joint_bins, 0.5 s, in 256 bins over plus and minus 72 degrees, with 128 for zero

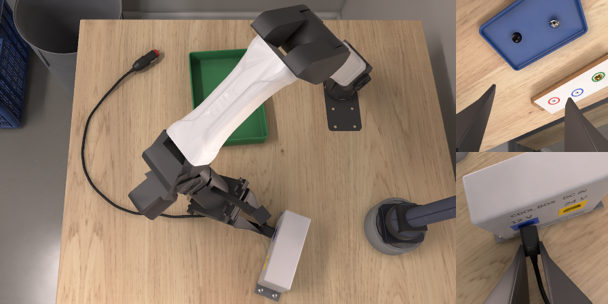R joints 35 36 88 74 55 60, 255 -3 53, -54 32 -78, 51 86 0, 17. L joints 5 -9 116 53 89 -40, 344 299 109, 33 -5 -94, 68 70 21, 75. Camera 355 144 848, -6 -34 -94, -100 4 5

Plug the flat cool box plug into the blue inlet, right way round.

129 127 130 127 127 129 23 128 128 128 128 128 128 255
